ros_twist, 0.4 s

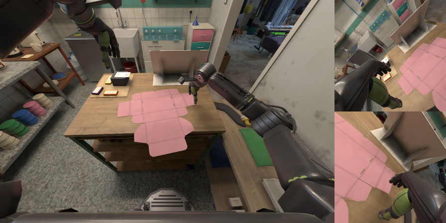R 620 -157 117, -9 -11 -99, 99 12 -10, 82, tips 15 -2 124, 21 94 126, 4 96 125, -12 96 122, -28 97 106. L 533 209 381, -3 5 -100, -100 2 3, 83, tips 15 2 124, 21 -94 126, 4 -96 125, -12 -96 122, -28 -97 106. Base. Head 0 48. Camera 103 1 564, 67 0 -75, 0 -100 0

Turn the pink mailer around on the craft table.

right_twist: {linear: {x: 0.000, y: 0.000, z: -0.051}, angular: {x: 0.00, y: 0.00, z: 0.00}}
right_gripper: {position: 0.048}
right_thumb: {thumb_x: 0.000, thumb_y: 0.045, thumb_z: 0.001}
right_index: {index_x: 0.000, index_y: -0.034, index_z: 0.000}
right_middle: {middle_x: 0.000, middle_y: -0.040, middle_z: 0.000}
right_ring: {ring_x: 0.000, ring_y: -0.040, ring_z: 0.000}
right_little: {little_x: 0.003, little_y: -0.028, little_z: 0.006}
left_twist: {linear: {x: 0.201, y: 0.079, z: -0.079}, angular: {x: 0.22, y: 0.09, z: -0.08}}
left_gripper: {position: 0.048}
left_thumb: {thumb_x: 0.000, thumb_y: -0.042, thumb_z: 0.000}
left_index: {index_x: 0.000, index_y: 0.034, index_z: 0.000}
left_middle: {middle_x: 0.000, middle_y: 0.040, middle_z: 0.000}
left_ring: {ring_x: 0.000, ring_y: 0.040, ring_z: 0.000}
left_little: {little_x: 0.003, little_y: 0.028, little_z: 0.005}
cmd_vel: {linear: {x: 0.000, y: 0.000}, angular: {z: 0.000}}
head: {pan: 0.00, tilt: 0.00}
